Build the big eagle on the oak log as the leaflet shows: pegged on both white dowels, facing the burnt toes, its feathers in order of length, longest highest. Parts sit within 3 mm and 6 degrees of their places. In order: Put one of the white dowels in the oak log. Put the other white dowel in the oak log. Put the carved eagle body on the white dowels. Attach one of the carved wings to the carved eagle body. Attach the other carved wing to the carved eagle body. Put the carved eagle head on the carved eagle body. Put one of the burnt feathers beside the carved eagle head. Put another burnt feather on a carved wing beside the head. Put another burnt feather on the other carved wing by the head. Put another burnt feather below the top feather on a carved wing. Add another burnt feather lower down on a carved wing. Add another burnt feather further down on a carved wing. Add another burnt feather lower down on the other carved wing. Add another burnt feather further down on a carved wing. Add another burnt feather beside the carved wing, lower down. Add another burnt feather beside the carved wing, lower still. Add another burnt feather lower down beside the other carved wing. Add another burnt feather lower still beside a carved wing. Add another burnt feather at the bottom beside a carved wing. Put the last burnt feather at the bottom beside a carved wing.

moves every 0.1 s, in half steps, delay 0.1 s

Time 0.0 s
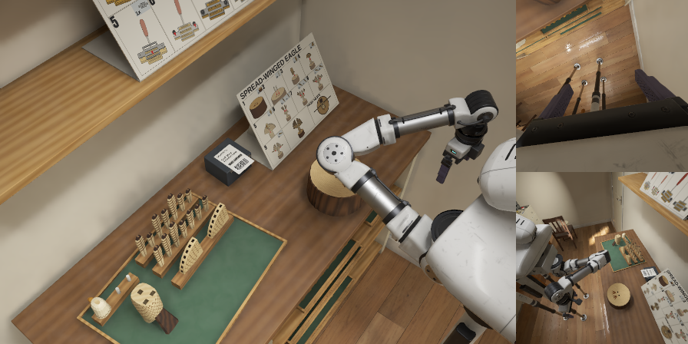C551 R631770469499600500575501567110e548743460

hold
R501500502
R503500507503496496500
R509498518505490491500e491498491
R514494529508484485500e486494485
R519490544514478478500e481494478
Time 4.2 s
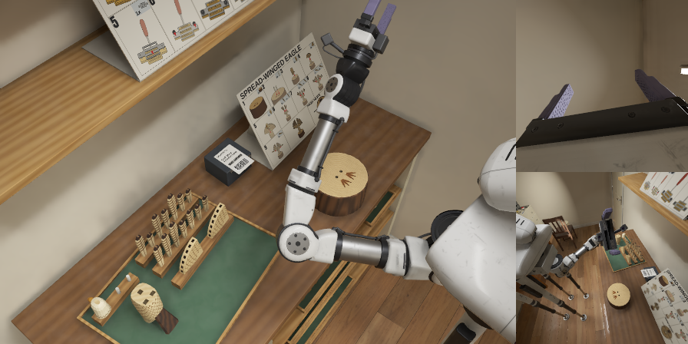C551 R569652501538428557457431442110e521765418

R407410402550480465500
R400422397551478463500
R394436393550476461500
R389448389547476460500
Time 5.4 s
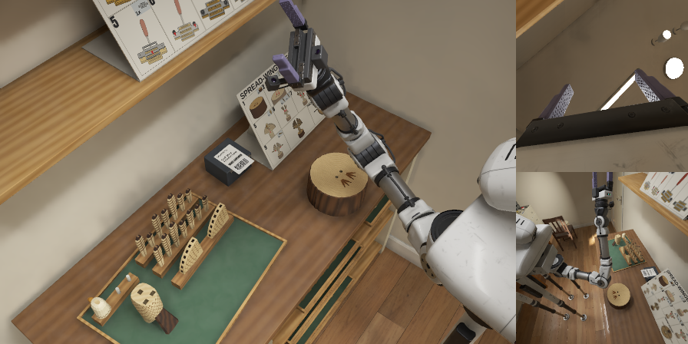C551 R499639435445423467497542409110e582754483

R407598420533484440500
R414610430533486438500
R423622441531486439500e579362460
R430630451530488437500e560364445
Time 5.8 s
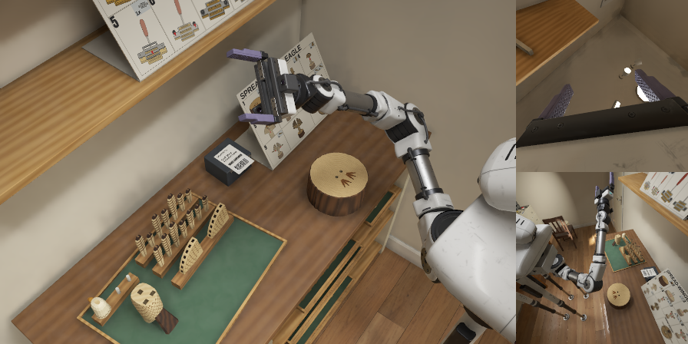C551 R483658422427456448524555420110e600728479

R443632465529492440500e540382439
R454634478527494441500e513416447
R464640490527498441500e488458470
R472646502528500438500e472486487
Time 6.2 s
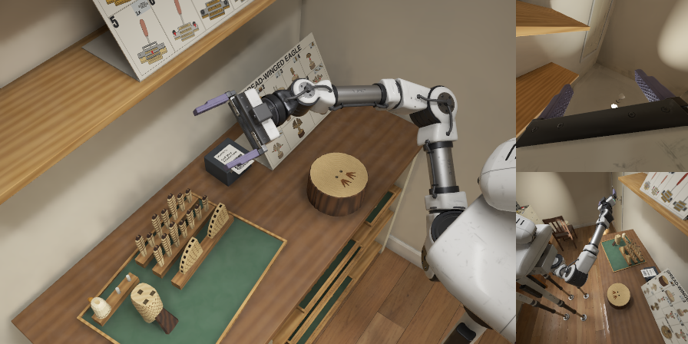C551 R471690416421505439554552434110e603711470

R481648516530504437500e466496494
R491646527530506437500e464498495
R502640537530508437500e462498494
R511636546531508439500e459506497
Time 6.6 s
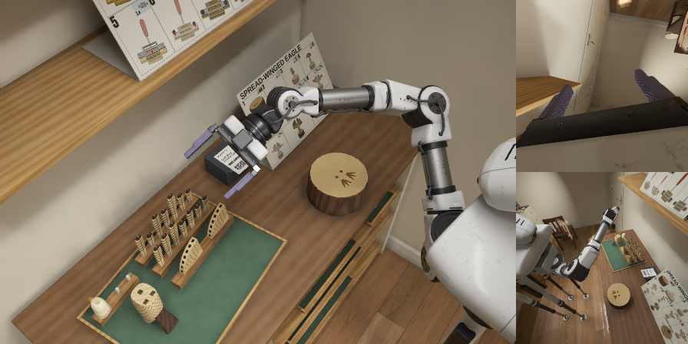C551 R469716420430545445571538441110e596711470

R520628557532510441500e456516501
R528620564532510441500e452528505
R534608572534512442500e450530506
R540596579535514443500e451530504
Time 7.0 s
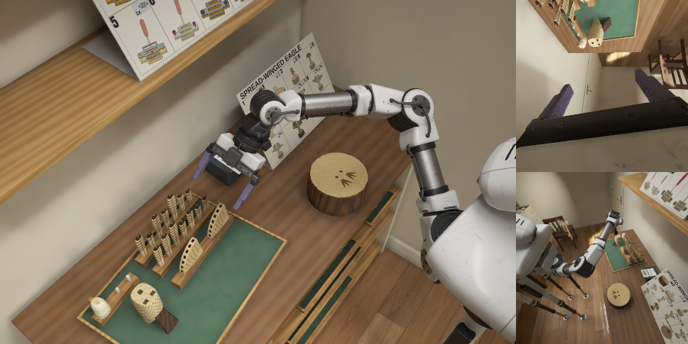C551 R474743432454580462579518442110e586717471

R545582580535514448500e453530503
R546566578534514451500e454534502
R539548568531512459500e458528500
R531532552524508466500e465520497
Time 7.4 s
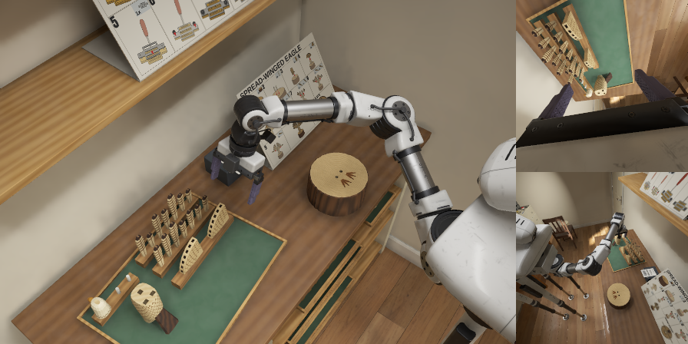C551 R483759448485598488577504436110e577723472

R523518535517506476500e478508495
R516510524511504486500
R508504512507502492500
R503502505503500496500
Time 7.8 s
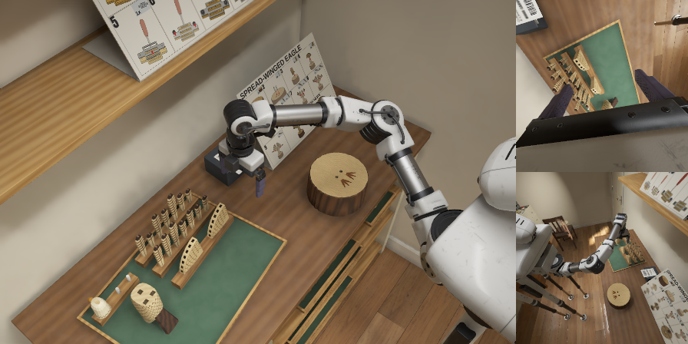C551 R487763455499600499574500433110e574724471

R500500500
hold
hold
B501503501
B503508504
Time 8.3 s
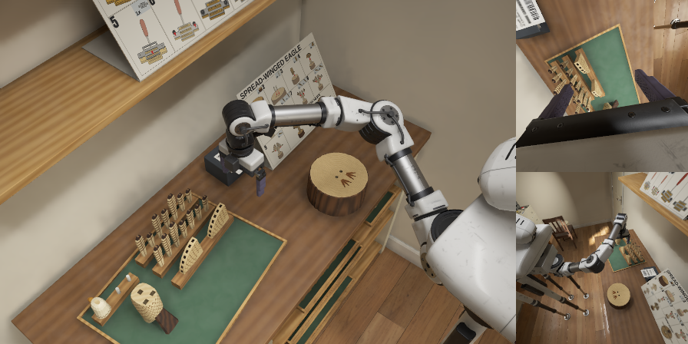C551 R487763455500600500574500433110e574724470

B506515507
B509522511
B511529514
B513534516
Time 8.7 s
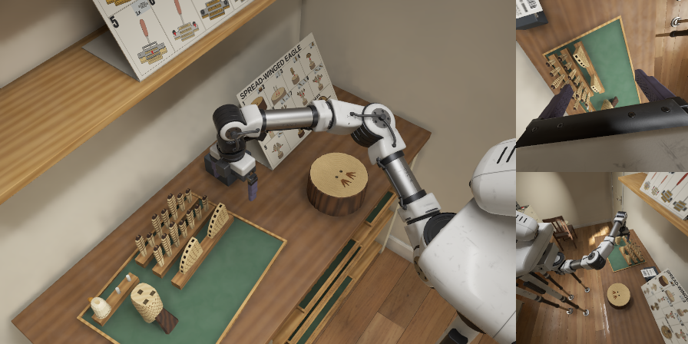C551 R478763449500600500576500435110e562724465

B514538517
B515540519
B516542520
B516542520
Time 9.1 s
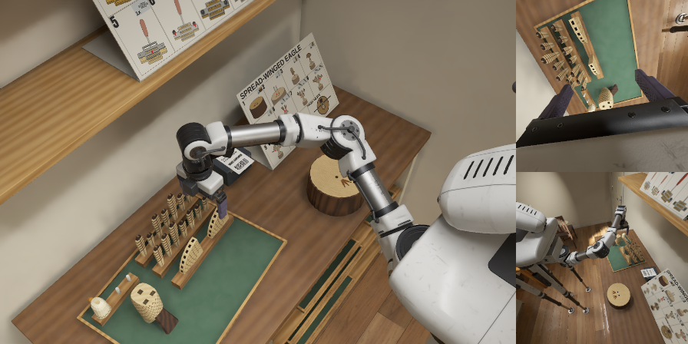C551 R454763431500600500580500440110e539724454

B516541520
B515539519
B513536517
B511531515
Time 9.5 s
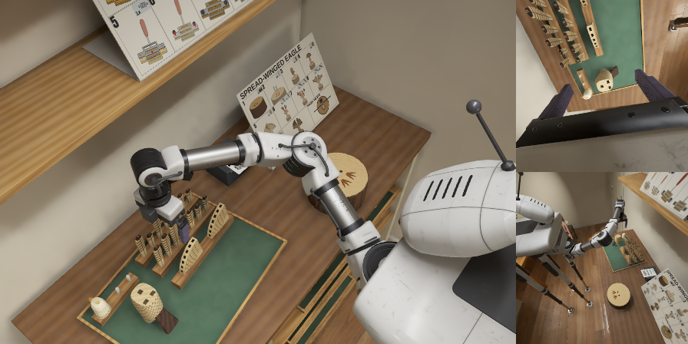C551 R434763414500600500583500444110e518724441

B510525513
B508519509
B505513506
hold
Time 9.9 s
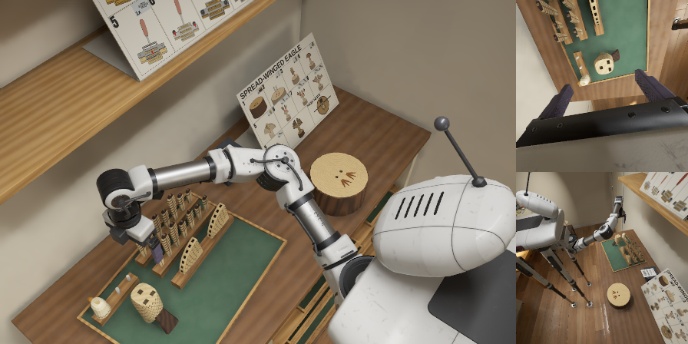C551 R424763405500600500584500446110e506724434

hold
hold
hold
hold
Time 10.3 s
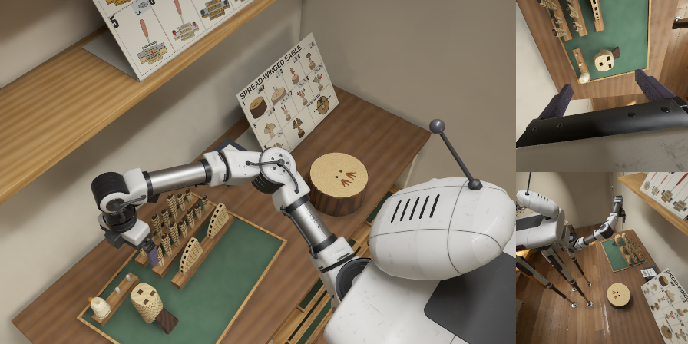C551 R423763405500600500585500447110e506724434

hold
hold
hold
R495510504500500500460
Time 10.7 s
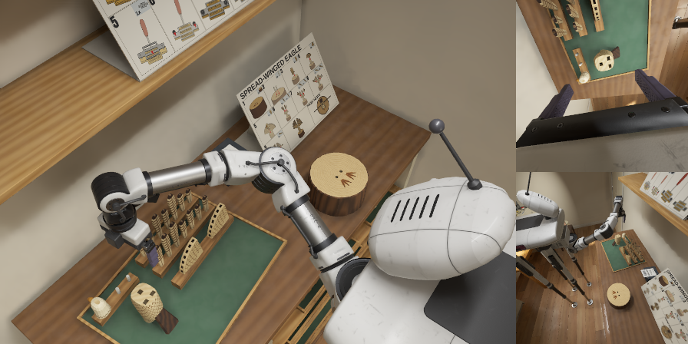C551 R423763404500600500585500447110e506724434

R492522506500500500460
R485538511500500500460
R479552517
R470572525500500500460
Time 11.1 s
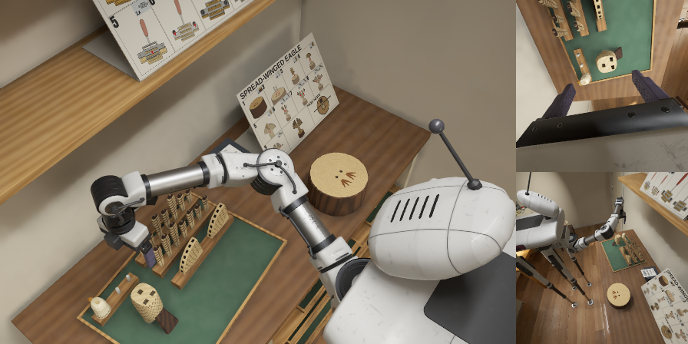C551 R420770407500600500585500447086e505728435

R462592531500500500460
R454610538500502500460
R449620542501502502473
R451622541
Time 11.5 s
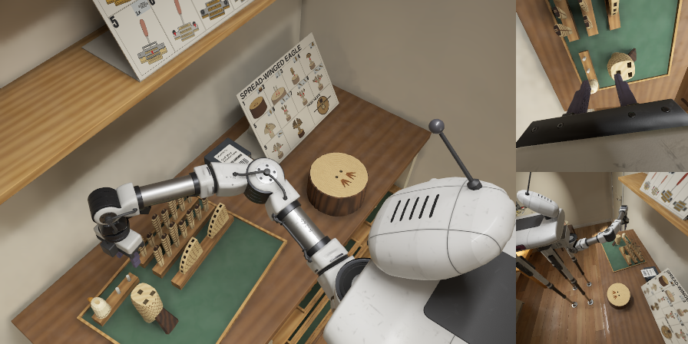C551 R411792414501600500584499446030e499739436

R455616539
R462598531
R470580525
R481560516
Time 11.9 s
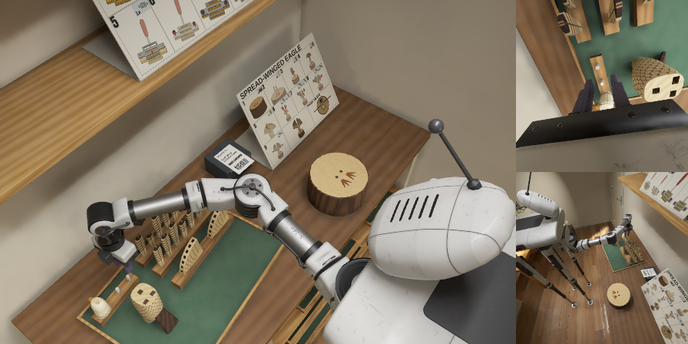C551 R404813421501600500584500446030e493751434

R491546509
R497532504
R498522501498500501500
hold
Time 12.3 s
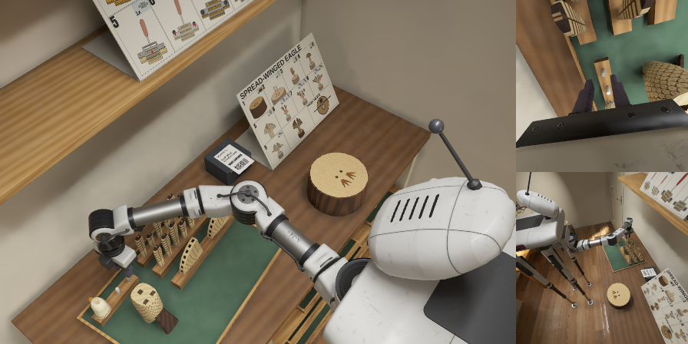C551 R402821422500600500584500446030e492755434

R500502500
hold
hold
R504520500503500501500
R508538498503498501500
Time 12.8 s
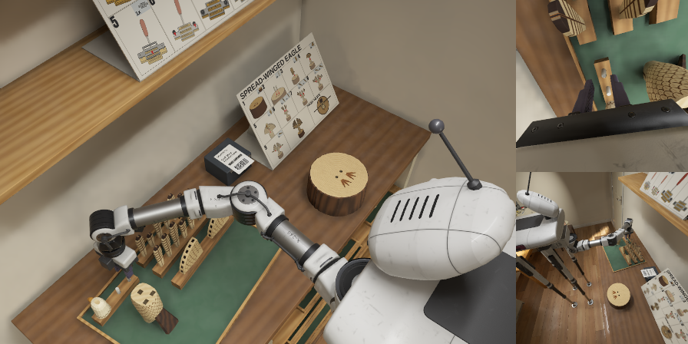C551 R403822422500600500584500446030e492756434

R506544499
R502532499
R500516500
R500506500
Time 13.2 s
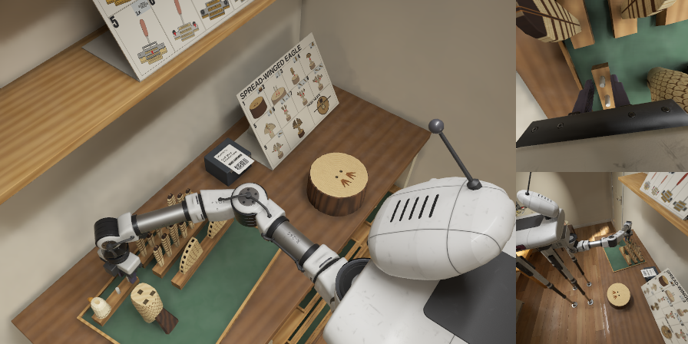C551 R404829422500600501585501447030e493759435

hold
hold
R500500500500500500470
hold
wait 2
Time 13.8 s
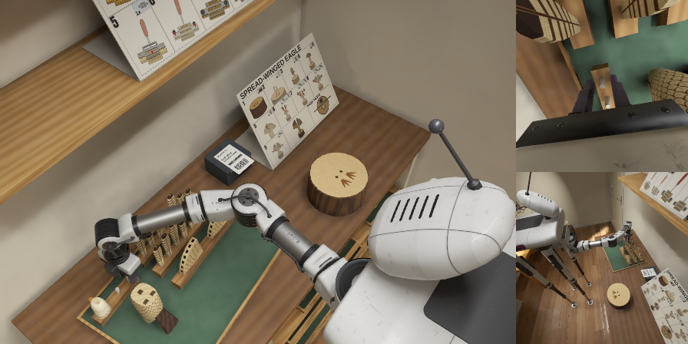C551 R404829422500600501585501447016e493759435

hold
hold
R500498500
R500488500
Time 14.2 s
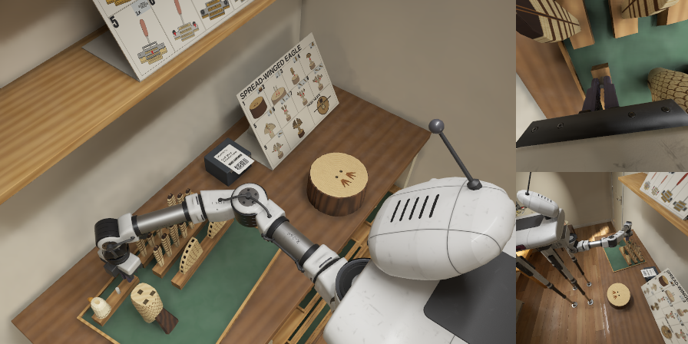C551 R404829422500600501585501447009e493759435

R502476499
R506458499
R514444498
R539432497
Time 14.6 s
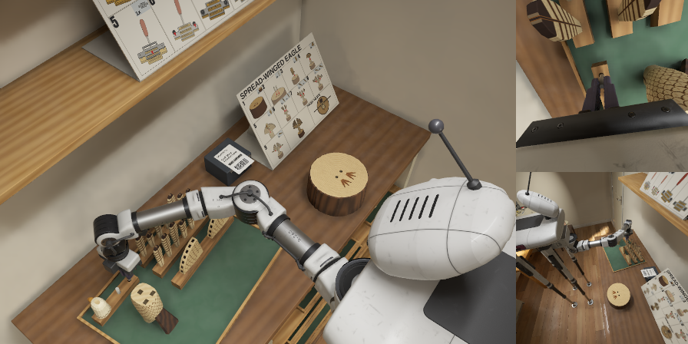C551 R405821422499600501585501447009e494755436

R569428496498500501500
R599428504
R621434511
R629446525499502498500
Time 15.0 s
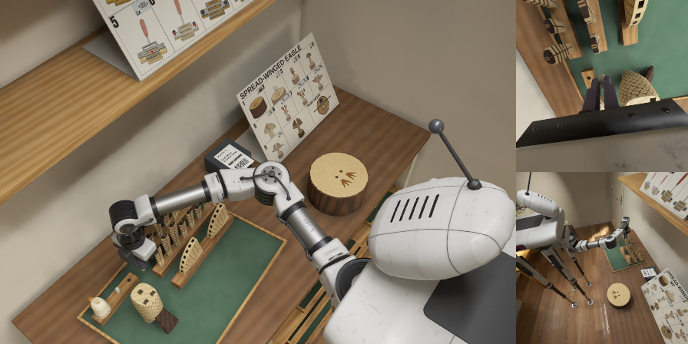C551 R423806422498600500585502447009e512745446

R632458539
R630472555498502496500
R628480565
R627488572499504498500
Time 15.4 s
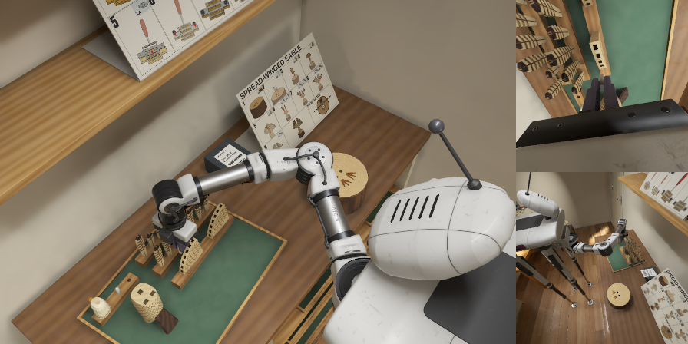C551 R450799432499600500584501446009e539740453

R626492575
R626494578499502498500
R623494577499502498500
R623496577
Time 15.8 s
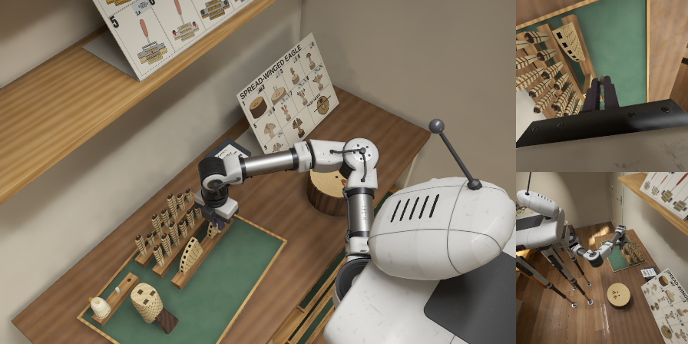C551 R479798450499600500583501444009e567740453

R625496576499502498500
R625496576499502498500
R623496577499504498500
R623498577
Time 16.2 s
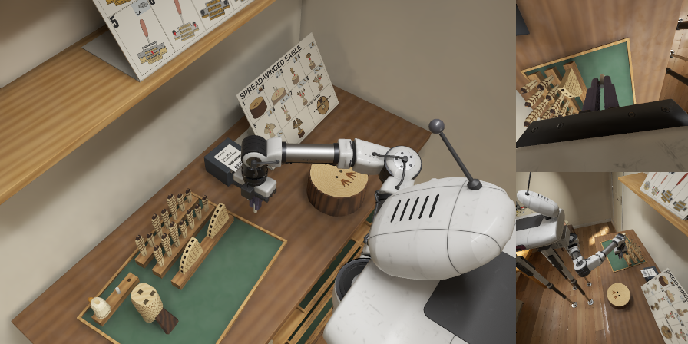C551 R501797464499600499582500443009e591743446

R623500577
R622500575502502499500
R620498576
R620498576501504497500
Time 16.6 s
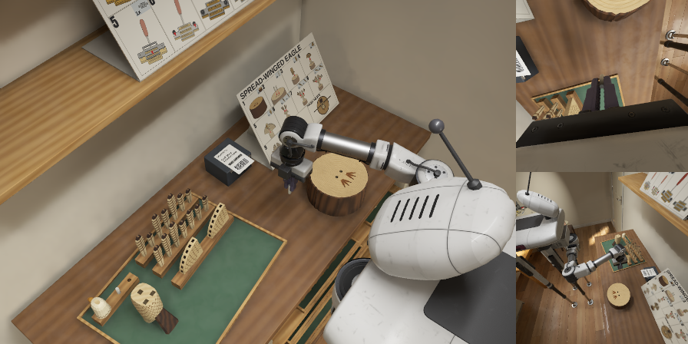C551 R530796482499600500581501442009e607746437

R620498576
R618498575500502500500
R610498569500502500500
R595504559
